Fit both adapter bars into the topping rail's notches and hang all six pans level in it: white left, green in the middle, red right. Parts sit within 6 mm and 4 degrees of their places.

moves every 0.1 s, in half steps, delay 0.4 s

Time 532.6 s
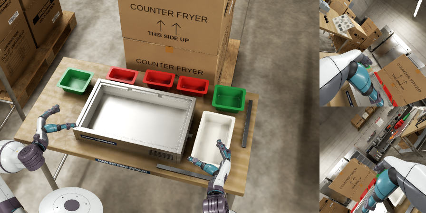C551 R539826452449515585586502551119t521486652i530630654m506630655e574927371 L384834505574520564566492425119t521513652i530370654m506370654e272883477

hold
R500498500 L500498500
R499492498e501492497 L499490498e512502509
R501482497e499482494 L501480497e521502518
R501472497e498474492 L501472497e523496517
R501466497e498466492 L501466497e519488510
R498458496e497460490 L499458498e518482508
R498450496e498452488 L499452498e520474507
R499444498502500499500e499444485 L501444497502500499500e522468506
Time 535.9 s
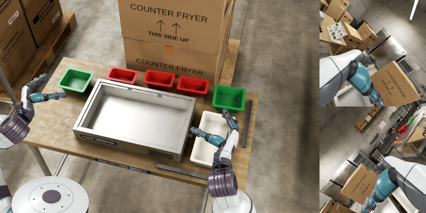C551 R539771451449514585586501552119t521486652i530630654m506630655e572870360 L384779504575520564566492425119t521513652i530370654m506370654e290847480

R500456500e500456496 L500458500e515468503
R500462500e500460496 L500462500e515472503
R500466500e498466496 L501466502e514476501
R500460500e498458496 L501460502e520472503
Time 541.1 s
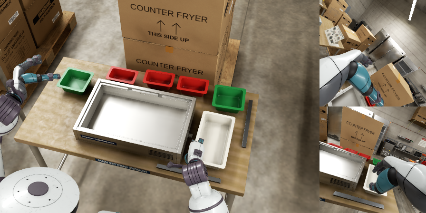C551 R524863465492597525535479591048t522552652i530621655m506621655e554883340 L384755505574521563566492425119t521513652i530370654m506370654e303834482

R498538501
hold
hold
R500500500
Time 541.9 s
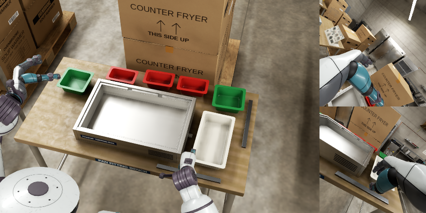C551 R522887466505598517527483595048t522552652i530621655m506621655e551886335 L384755505575521563566492425119t521513652i530370654m506370654e303834482

R505596504
R500594500
R499578498
R500556500
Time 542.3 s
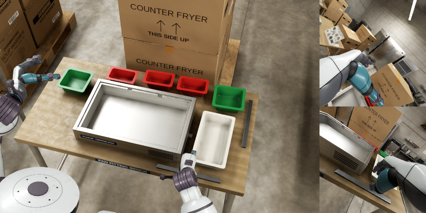C551 R523896467504599517527483595048t522552652i530621655m506621655e548890333 L384755505575521563566492425119t521513652i530370654m506370654e303834482

R500538500
R500518500
hold
Rt501502499
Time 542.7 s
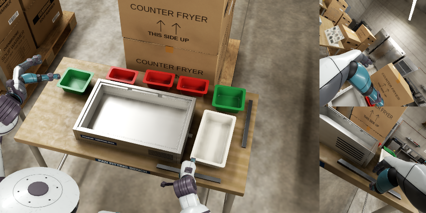C551 R523912467504598517527483595048t522552652i530621655m506621655e542896327 L384755505575521563566492425119t521513652i530370654m506370654e303834482

Rt501499499
Rt501497499i500495500m500492500
Ri500483502m500484500
Rt502503498i501483502m499486501
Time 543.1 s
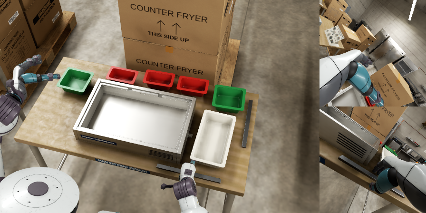C551 R523914467504598517527482595047t522553652i530621655m506621655e541897326 L384755505575520563566492425119t521513652i530370654m506370654e303834482

Rt501505499i501483501m499488501
Rt500504500i500483499m500489500
Rt499506500i500483499m500488500
Rt499507499i500484498m501488500
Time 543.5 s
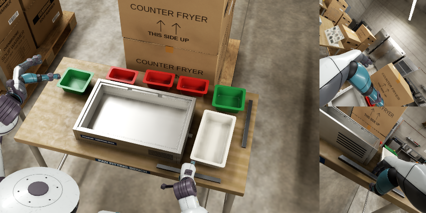C551 R523914467504598517527483595033t524552650i530605657m505606655e541897326 L384755505575521563566492425119t521513652i530370654m506370654e303834482

Rt499508498i500484497m500489499
Ri499484497m501488499
Rt499507496m500488498
Rt498505497
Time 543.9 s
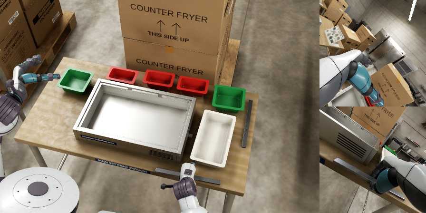C551 R523914467505598517527482595017t523554651i531591656m505594656e541897326 L384755505575520563566492425119t521513652i530370654m506370654e303834482

Rt498506497
hold
hold
R500504500
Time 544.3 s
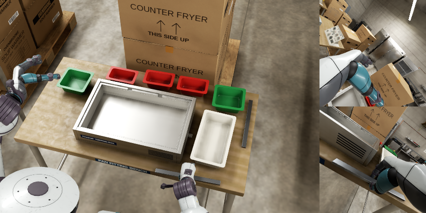C551 R523914468505598517527482595017t522551652i530587656m505589656e541897326 L384755505575520563566492425119t521513652i530370654m506370654e303834482

R500500500
R500498500
R500496500
R500494500
R501490502t502506499
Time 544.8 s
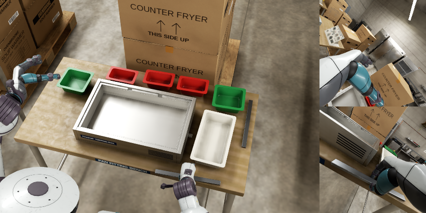C551 R523914468505598517527482595017t521549652i530586655m505588655e541897326 L384755505575520563566492425119t521513652i530370654m506370654e303834482

R503486505t503510498
R502480508t505517496
R501470506t504522494i500491498m500494499
R499454503t503524492m500493498
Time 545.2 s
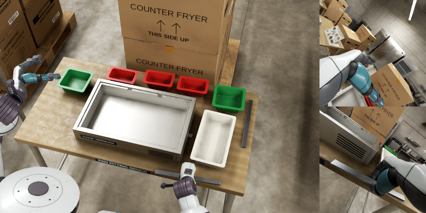C551 R523913468504598517527483595018t521547653i530584655m505586655e542897327 L384755505575521563566492425119t521513652i530370654m506370654e303834482

R500428500t500522492
R498406501
R491394512500496500500
R477402524500488500500
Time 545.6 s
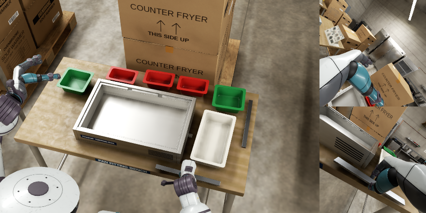C551 R524907469505598517527483595016t524549654i530586655m505586656e544895330 L384755505575521563566492425119t521513652i530370654m506370654e303834482

R456434549500476500500
R437470568500466500500
R425492579500460500500
R423496580500458500500
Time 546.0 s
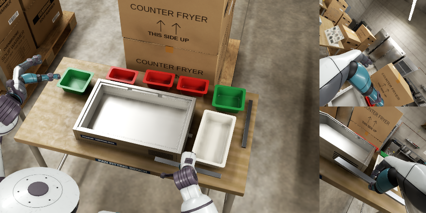C551 R521887471504598517524482596016t523549654i530586656m505586656e552886340 L384755505574520564566492425119t521513652i530370654m506370654e303834482

R424498582501460502500
R424498582502460504500e474526603
R421500581502458504500e464530606
R421498581501458502500
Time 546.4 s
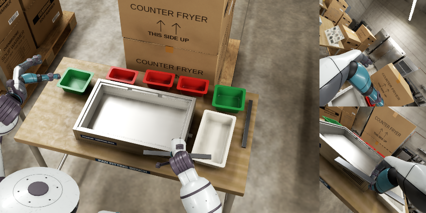C551 R507883486501599517498483599016t523549654i530586656m505586656e557881358 L384755505574521564566492425119t521513652i530370654m506370654e303834482

R422498583503460501500
R422500583503460501500
R421500581501460502500
R421498581501458502500
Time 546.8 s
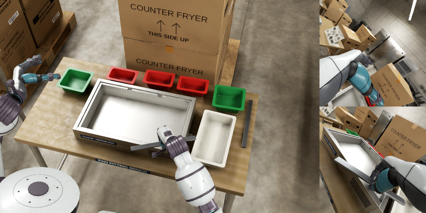C551 R492883502495599516470484594016t523549654i530586656m505586656e551885380 L384755505574521564566492425119t521513652i530370654m506370654e303834482

R422500583501458502500
R422500583501460502500
R421498581501460502500
R421498581503460501500
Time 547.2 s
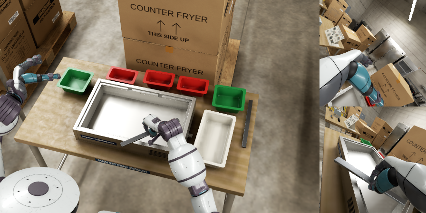C551 R476883519491599514445483582016t523549654i530586656m505586656e541887402 L384755505574521564566492425119t521513652i530370654m506370654e303834482

R423498580503460501500
R423498580503462501500
R425496579501462502500
R427498576500464500500
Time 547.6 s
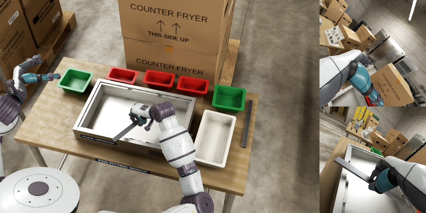C551 R460883536486599510424483562016t523549654i530586656m505586656e528884424 L384755505574521564566492425119t521513652i530370654m506370654e303834482

R442502561502472499500
R459506543502480499500
R483506518
R496498505
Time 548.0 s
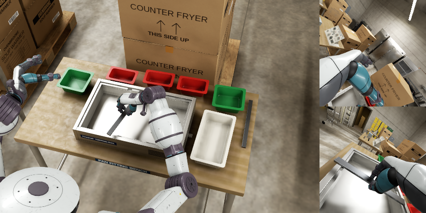C551 R445883552483598506410482539016t523549654i530586656m505586656e511876444 L384755505574521564566492425119t521513652i530370654m506370654e303834482

hold
R502498499503500501500
hold
hold
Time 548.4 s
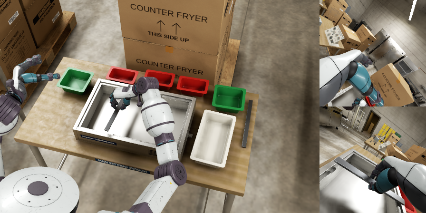C551 R439884557483598505406482530016t523549654i530586656m505586656e503872450 L384755505575521563566492425119t521513652i530370654m506370654e303834482

R496504502498496496500
R493508504496494493500
R491510505495492491500
R491510505495492491500
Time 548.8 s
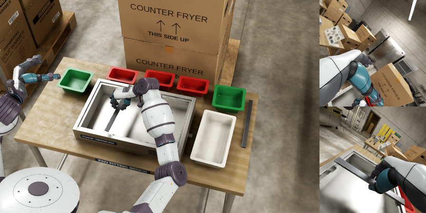C551 R439884558483598506406482530016t523549654i530586656m505586656e504873450 L384755505575521563566492425119t521513652i530370654m506370654e303834482

R493510504
R497512499
R502512499
R502508499
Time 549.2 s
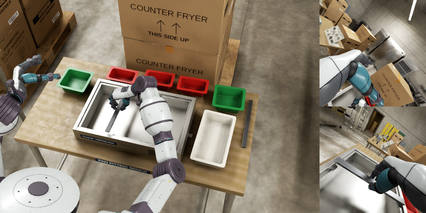C551 R438886558488599502404488525016t523549654i530586656m505586656e501870453 L384755505574521563566492425119t521513652i530370654m506370654e303834482

R502506504
R501504506
R501506506502500499500
R501510502504500500500
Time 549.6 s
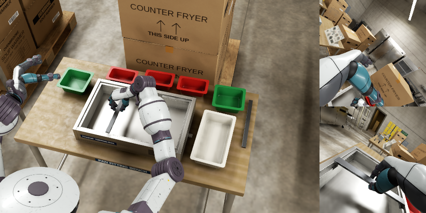C551 R438888558488599502404488525016t523549654i530586656m505586656e500870453 L384755505575521563566492425119t521513652i530370654m506370654e303834482

R502512499506500499500
R502512499506500499500
R500510500
R502510499
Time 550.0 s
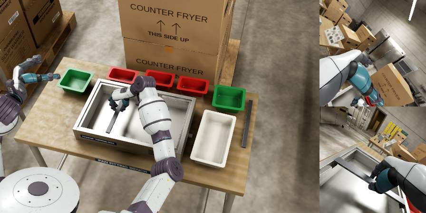C551 R438890559489599503404488525016t523549654i530586656m505586656e500871453 L384755505575520563566492425119t521513652i530370654m506370654e303834482

R504510500
R506510499
R508510498
R510512497t498504497
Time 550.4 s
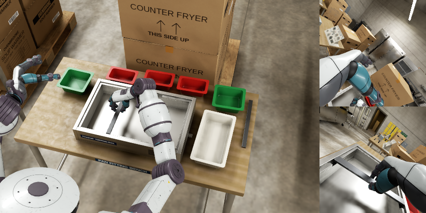C551 R438890559489599506404488524016t523550654i530586656m505586655e501872452 L384755505575520563566492425119t521513652i530370654m506370654e303834482

R508512498t497502497
R506512499t496501498
R504502500t496508496
R506502499t497516494
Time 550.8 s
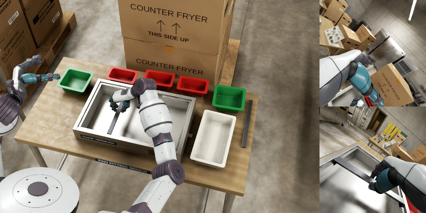C551 R439891558489599506404488524017t523549654i530586655m505586655e501873451 L384755505575520563566492425119t521513652i530370654m506370654e303834482

R504504500t499523492
R501506502
R496506502t503507500
R495508503t505505500m500492498
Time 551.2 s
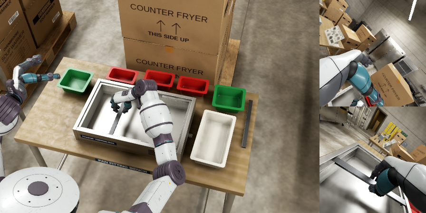C551 R440892558489599505404488524017t520546652i530583655m505583655e502873451 L384755505575520563566492425119t521513652i530370654m506370654e303834482

R496506502t506506499i500489497
R502508499i500491498m500495498
Rt503510497
Rt500510498
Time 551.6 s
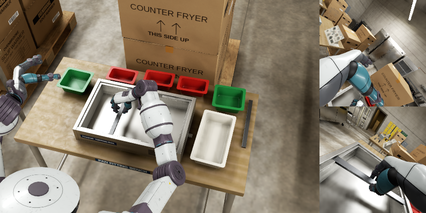C551 R440893558489599505404488525017t522546654i530583655m505583655e501873451 L384755505575521563566492425119t521513652i530370654m506370654e303834482

hold
hold
Rt500507499i500494499m500497499
R503502501t500502500i500498500m500499500
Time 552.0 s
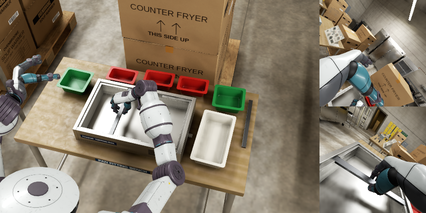C551 R440894558489599506404488524017t523545654i531583655m505583655e501874451 L384755505575520563566492425119t521513652i530370654m506370654e303834482

Rt500500499i500500499m500501500
Rt500499500i500500499
R500500500i500500499
R500496500t500498500i500501500m500501500
R500480500t500497499i500502500m500503499
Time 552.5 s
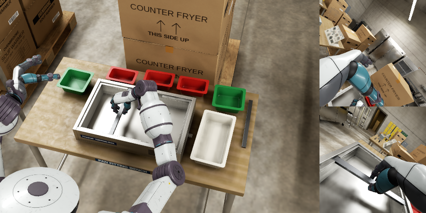C551 R440893558489599505404488524019t523545655i531584655m504584655e501874451 L384755505575520563566492425119t521513652i530370654m506370654e303834482

R500460500t500492499i500506500m500507499
R499436498t499487499i499508500m501509500
R499426498t499485499i499509500m501510500
R500430500t499486499i499509500m501509500
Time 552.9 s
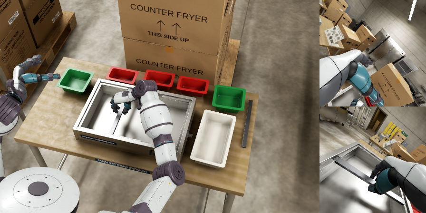C551 R440893559489599505404488524022t523543655i531586655m504586655e501873451 L384755505575521563566492425119t521513652i530370654m506370654e303834482

R500448500t500490500i500507500m500507500
R500472500t500494500i500504500m500503500
R500490500i500501500
Ri500498500m500498500
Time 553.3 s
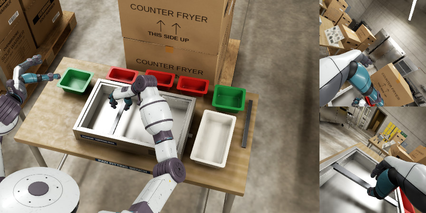C551 R440880558489599506404488524046t522529653i530595655m505596654e502867454 L384755505575520563566492425119t521513652i530370654m506370654e303834482

Ri500497500
Ri500497500m500497500
Ri500497500m500497500 B502497499
Rm500497500 B507491497
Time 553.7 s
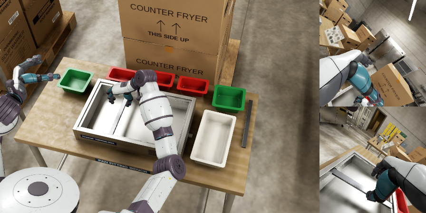C551 R440875558489599505404488524058t521521653i530599655m505600654e502866455 L384755505575521563566492425119t521513652i530370654m506370654e303834482

B512484494
Ri500499500 B517478491
Rm500499500 B521473489
B525469487
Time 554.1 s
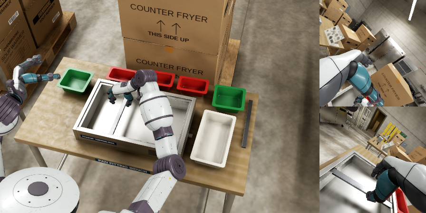C551 R441875559490599506404489525055t521521653i530596655m505597654e504866455 L385755505575520563566492425119t521513652i530370654m506370654e305834483

B527465486
B528463486
B529462486
B529463485
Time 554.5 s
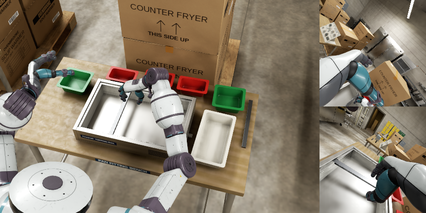C551 R460875564490599506405488528054t521521653i530595655m505595654e519866458 L402755512577520561563492423119t521513652i530370654m506370654e321834492

B528464485
B526467486
B523470488
B519475490
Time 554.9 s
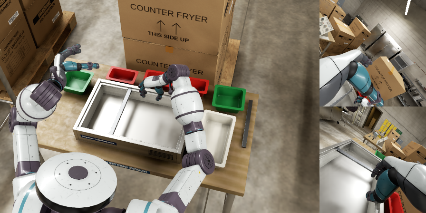C551 R490875571490599506406488532054t521521653i530595655m505595654e540866462 L430755522579521557560492420119t521513652i530370654m506370654e344834504

B515481493
B510487495
B505493497
hold
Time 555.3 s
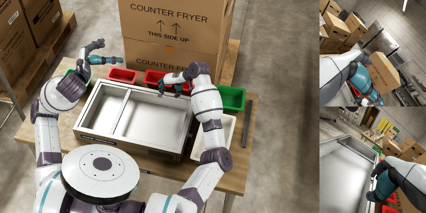C551 R509876575490599506407488535054t521521653i530595655m505595654e558866464 L447755528581521555557492418119t521513652i530370654m506370654e364834513

hold
hold
hold
hold
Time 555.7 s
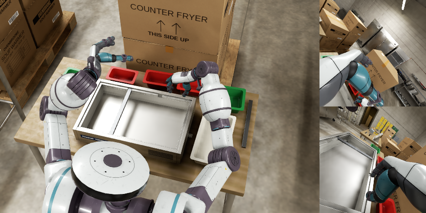C551 R515876576490599507407488536054t521521653i530595655m505595654e563866465 L453755529582521554557492418119t521513652i530370654m506370654e370834516

hold
hold
hold
hold
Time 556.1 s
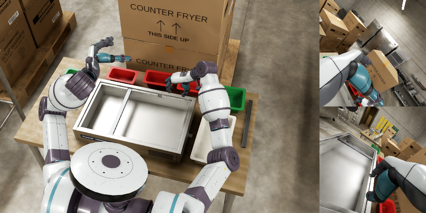C551 R514875575490599507407488536054t521521653i530595655m505595654e563866465 L452755529582521554556492418119t521513652i530370654m506370654e369834516

E512506
E538518
E572534
E599546
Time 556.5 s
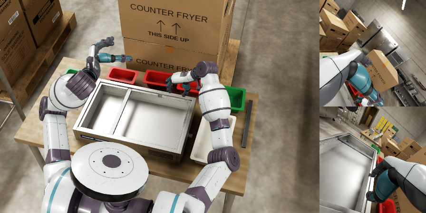C551 R514875575490599507407488536054t521521653i530595655m506595654e563866465 L452755529582520554556492418119t521513652i530370654m506370654e369834516

E608550
E596544
E565530
hold
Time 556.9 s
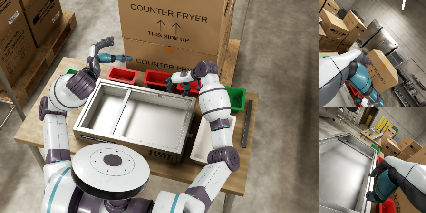C551 R514875575490599507407488536054t521521653i530595655m505595654e563866465 L452755529582521554556492418119t521513652i530370654m506370654e370834516

hold
hold
hold
hold
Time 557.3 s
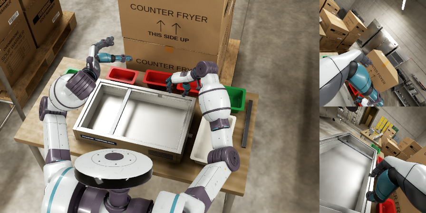C551 R514875575490599507407488536054t521521653i530595655m505595654e563866465 L452755529582521554556492418119t521513652i530370654m506370654e370834516

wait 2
Rt500497501i499504501m500496499
Rt500487502i497515502m501480487
Rt500477501i495522501m502463464
Rt500474499i493527497m502466453
Rt500479497i495519496m502484460
